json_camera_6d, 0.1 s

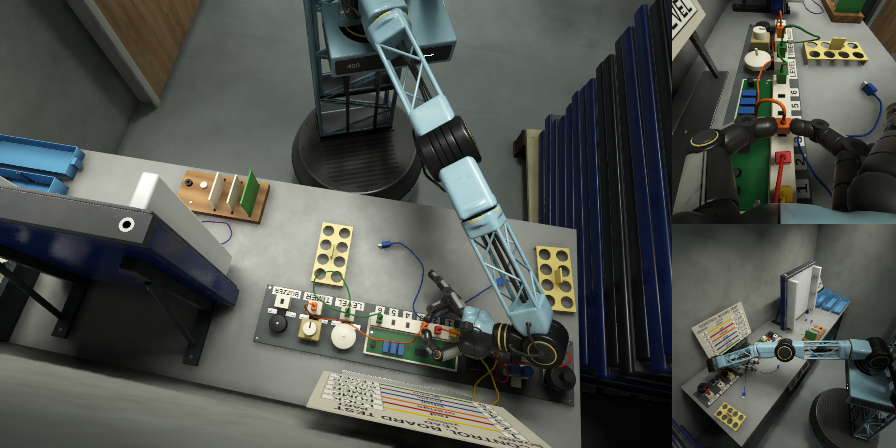R 224 257 1029, -80 2 60, 24 -91 35, 13, tips 0 -20 157, 30 126 155, 0 16 160, -30 126 155. Base. Camera 1140, -3 -37 -93
{"arm": {"position": [0.224, 0.257, 1.029], "rotation": [-0.551, -0.420, -0.721, 0.240, -0.907, 0.345], "gripper": 0.013, "thumb": [0.000, -0.020, 0.157], "index": [0.030, 0.126, 0.155], "middle": [0.000, 0.016, 0.160], "ring": [-0.030, 0.126, 0.155]}, "base": [0.000, 0.000, 0.000]}

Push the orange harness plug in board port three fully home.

{"arm": {"position": [0.225, 0.260, 1.034], "rotation": [-0.548, -0.420, -0.724, 0.238, -0.907, 0.346], "gripper": 0.000, "thumb": [0.000, -0.004, 0.147], "index": [0.030, 0.126, 0.156], "middle": [0.000, -0.013, 0.141], "ring": [-0.030, 0.126, 0.156]}, "base": [0.000, 0.000, 0.000]}
